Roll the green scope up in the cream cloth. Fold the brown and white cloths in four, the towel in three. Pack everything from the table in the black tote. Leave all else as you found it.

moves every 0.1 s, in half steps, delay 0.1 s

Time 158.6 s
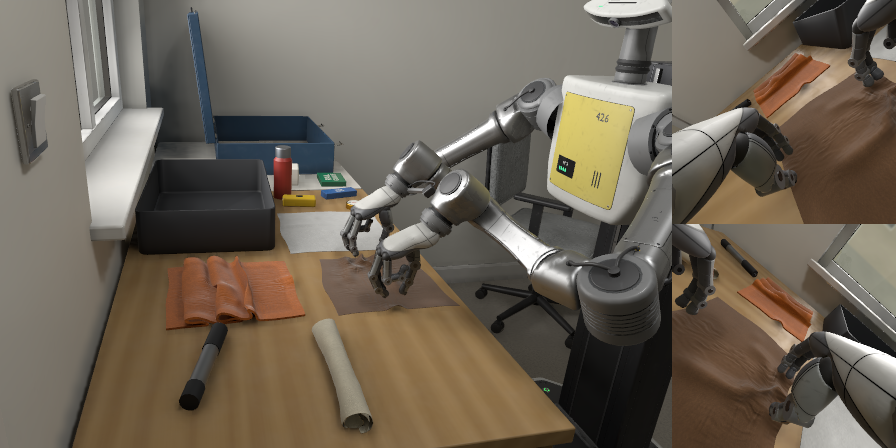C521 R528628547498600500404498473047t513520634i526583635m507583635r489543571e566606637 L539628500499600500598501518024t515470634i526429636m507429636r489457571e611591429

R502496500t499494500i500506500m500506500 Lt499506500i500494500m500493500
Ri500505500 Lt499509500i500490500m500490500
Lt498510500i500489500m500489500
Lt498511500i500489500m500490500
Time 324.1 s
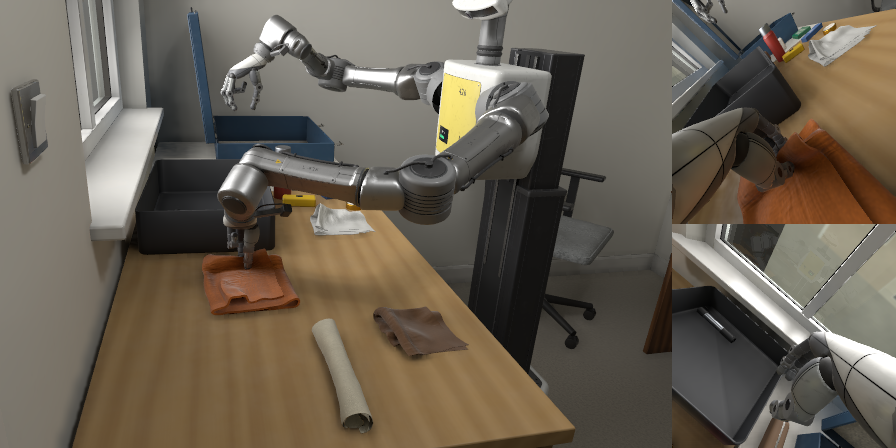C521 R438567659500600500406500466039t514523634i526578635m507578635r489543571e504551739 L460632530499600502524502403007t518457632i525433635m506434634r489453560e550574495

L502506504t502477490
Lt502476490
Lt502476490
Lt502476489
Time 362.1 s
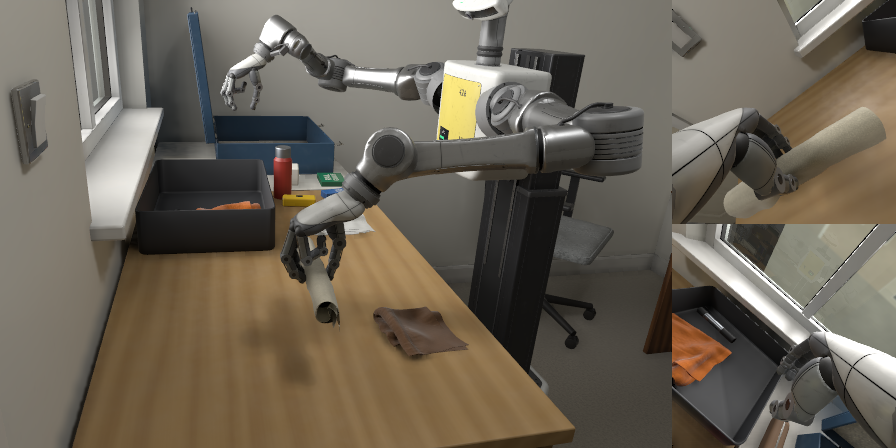C521 R438567659500600501406500466039t514523634i526578635m507578635r489543571e504551739 L498600461497600499597503523029t514476635i526432636m507431635r489453560e614542470

L459470564t504464489e454520499
L457476566t504464489
L457482568t504464489
L455488568t504464489
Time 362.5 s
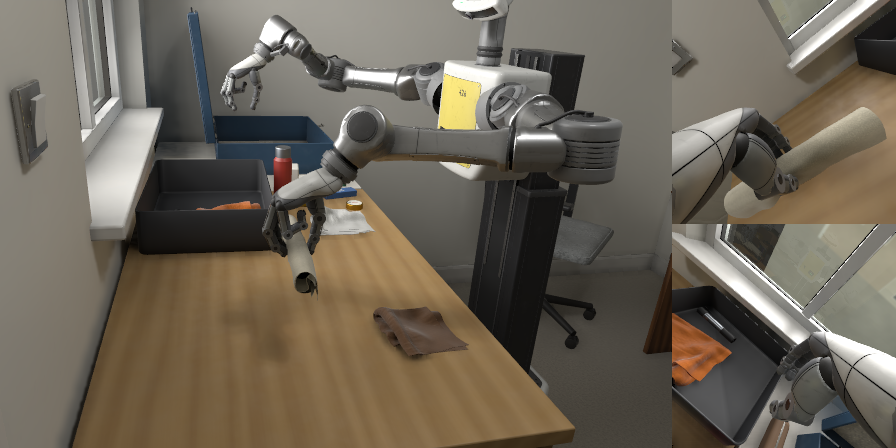C521 R438567659500600501406500466039t514523634i526578635m507578635r489543571e504551739 L489595474497600500597503523029t514476635i526432636m507431635r489453560e606546470

L455492568500498500500t504464489
L457492568t504464489
L455492568t504464489
L455492566t504464489
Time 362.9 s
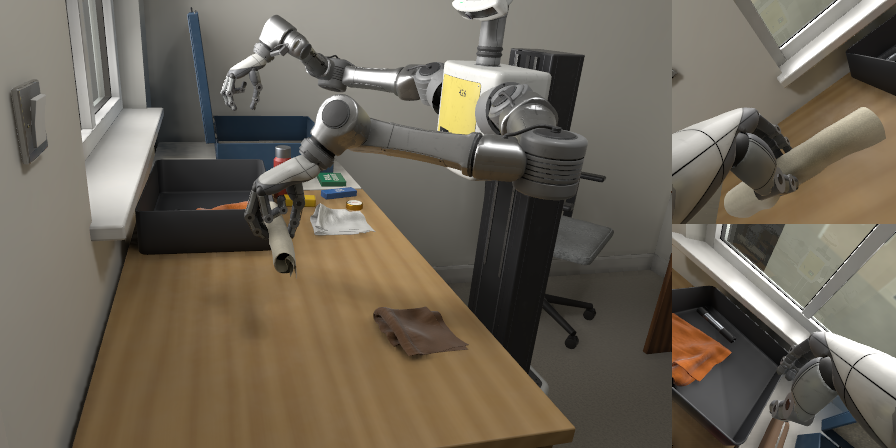C521 R438567659500600501406500466039t514523634i526578635m507578635r489543571e504551739 L479594487497600499597503524029t514476635i526432636m507431635r489453560e594553471

L455494566t504464489
L455494566500500502500t504464489
L455494568t504464489
L455494568t504464489
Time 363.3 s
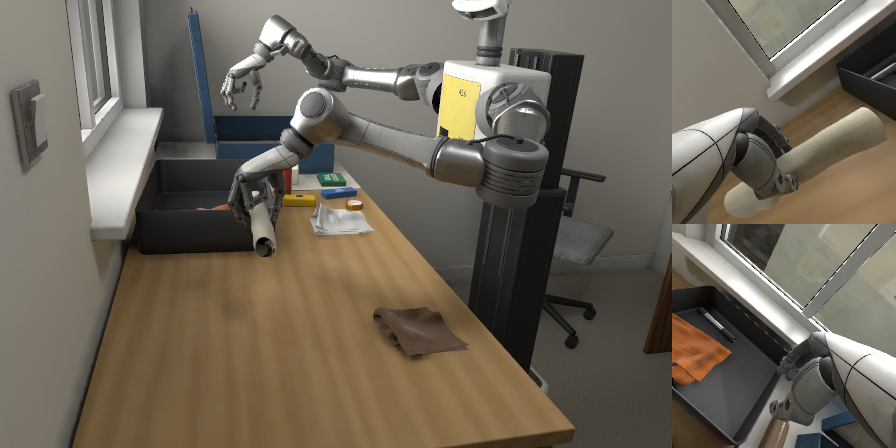C521 R438567659500600501406500466039t514523634i526578635m507578635r489543571e504551739 L469593501497600499597503524029t514476635i526432636m507431635r489453560e580558475

L455494566t504464489
L455494566t504464489e428506535
L455496566t504464489
L455494566t504464489
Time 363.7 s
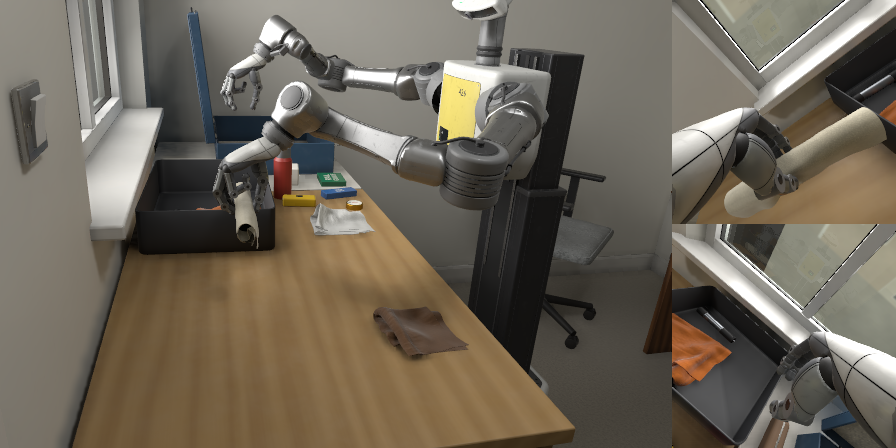C521 R438567659500600501406500466039t514523634i526578635m507578635r489543571e504551739 L460593514497600499597503524029t514476635i526432636m507431635r489453560e567561481

L457496566500498500500t504464489
L457496566t504464489
L457496568t504464489
L459496568500500502500t504464489
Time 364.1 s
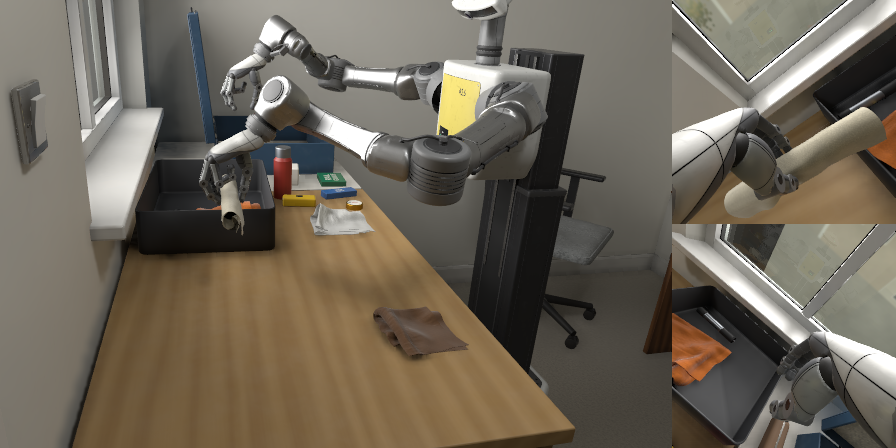C521 R438567659500600501406500466039t514523634i526578635m507578635r489543571e504551739 L449592530497600499597503525029t514476635i526432636m507431635r489453560e550563491

L459496566t504464489
L459496566t504464489
L461498568t504464489
L463498571t504464489e448496557
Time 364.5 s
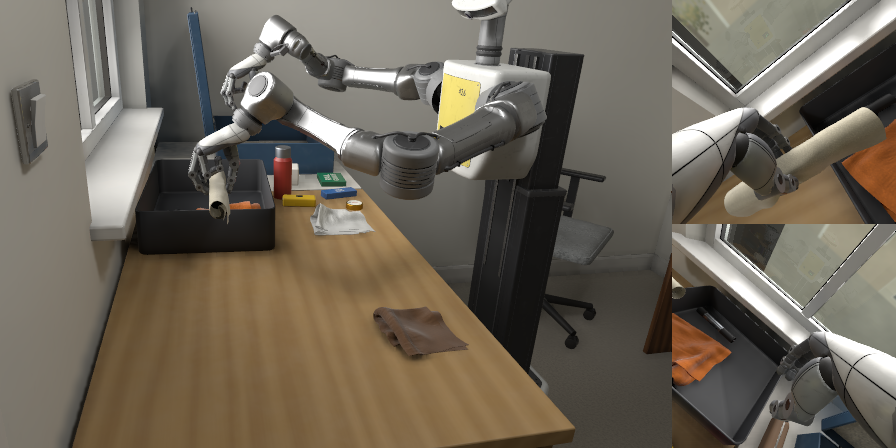C521 R438567659500600500406500466039t514523634i526578635m507578635r489543571e504551739 L441592542497600499597503525029t514476635i526432636m507431635r489453560e542564499

L463500571t504464489e450494559
L463500569500498502500t504464489
L463502569t504464489
L465502569t504464489
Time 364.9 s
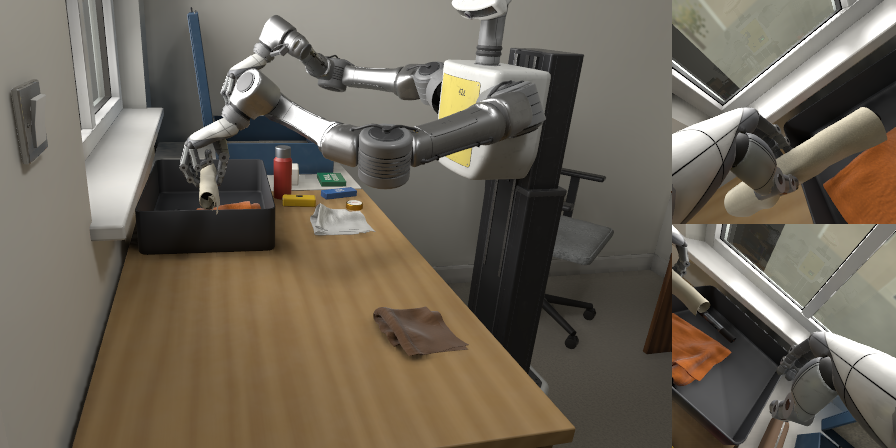C521 R438567659500600500406500466039t514523634i526578635m507578635r489543571e504551739 L432593556497600499596503526029t514476635i526432636m507431635r489453560e531563511

L465504569t504464489
L465506569t504464489
L463508569t504464489
L465512567500498502500t504464489e464490577
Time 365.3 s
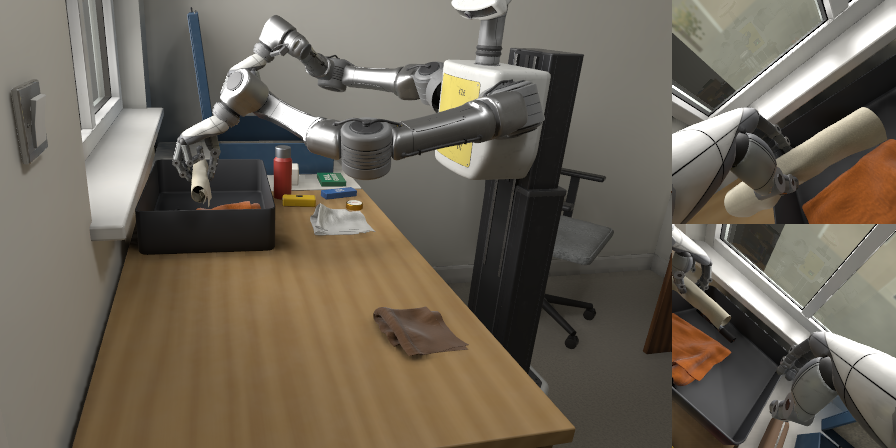C521 R438567659500600500406500466039t514523634i526578635m507578635r489543571e504551739 L423595573497600499596503526029t514476635i526432636m507431635r489453560e521563529

L466522561t504464489
L469534551t504464489
L478552534t504464489
L490566517t504464489
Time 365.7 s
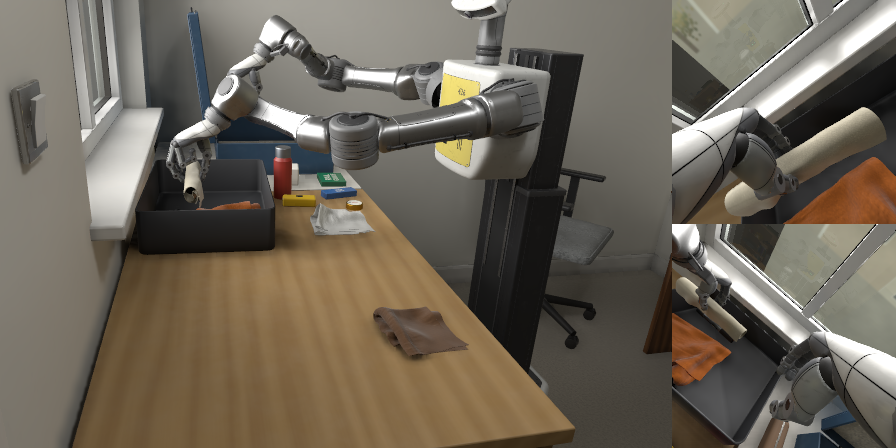C521 R438568659500600500406500466039t514523634i526578635m507578635r489543571e504551739 L417601583497600499596503527029t514476635i526432636m507431635r489453560e518563539

L498568504t504464489
L500558500t504464489
L500542498t504464489
L502530500t504464489
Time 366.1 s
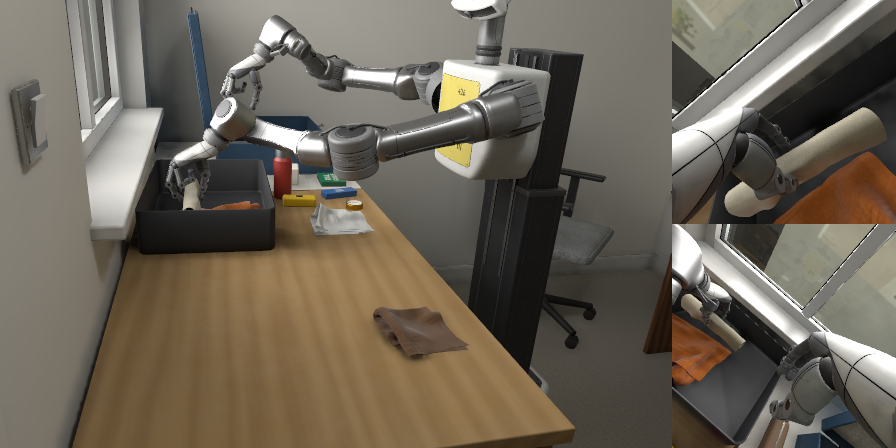C521 R438567659500600500406500466039t514523634i526578635m507578635r489543571e504551739 L415614584497600499596504527029t514476635i526432636m507431635r489453560e518570544

L504514500t504464489
Lt504464489
Lt504464489
Lt504464489
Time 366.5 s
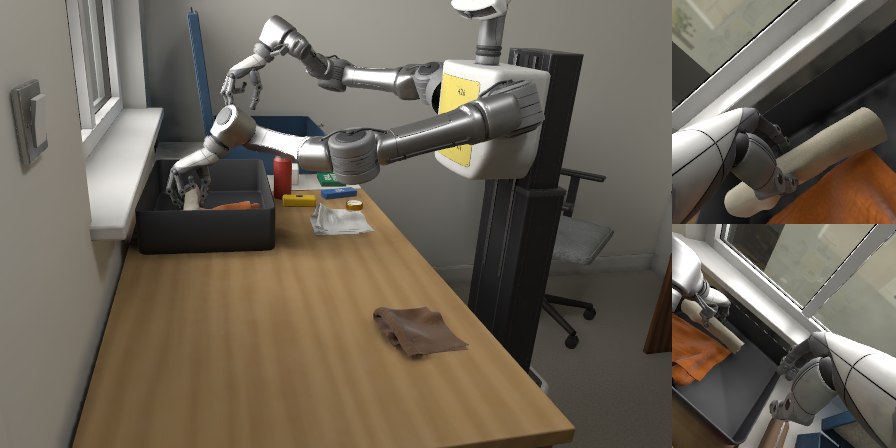C521 R438567659500600500406500466039t514523634i526578635m507578635r489543571e504551739 L415617585496600499596504527029t514476635i526432636m507431635r489453560e518572544

Lt504464489
Lt504464489
L502498496t504464489
L505498494t504464489
Lt504464489
Lt504464489
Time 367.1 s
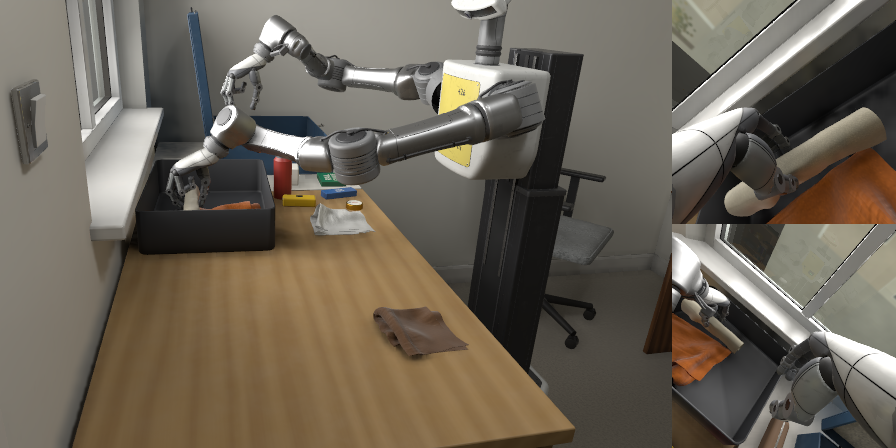C521 R438568659500600500406500466039t514523634i526578635m507578635r489543571e504551739 L415618584496600499596504527029t514476635i526432636m507431635r489453560e518572544

Lt504464489
Lt504464489
Lt504464489
Lt504464489
Lt504464489
Lt504464489
Lt504464489
L502498498t504464489
L500500498t504464489
L500504498t504464489
